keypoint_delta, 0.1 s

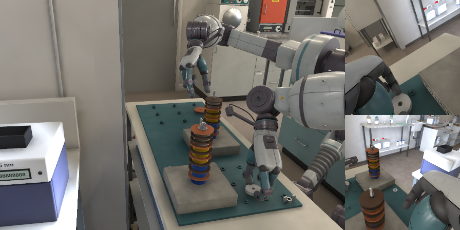R 109 319 998, 31 90 -30, -68 -1 -73, 44, tips 21 14 153, 21 102 155, 9 54 92. L 237 486 635, -13 99 -6, -13 4 99, 20, tips 25 -29 134, 25 -85 135, 8 -55 81. Camera 506, 1 39 92, 100 -3 0

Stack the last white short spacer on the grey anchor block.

R507516537502500506497501499t500500500i500500500m500500500 L499473509500501495499501504t500498499i501504499m500500500
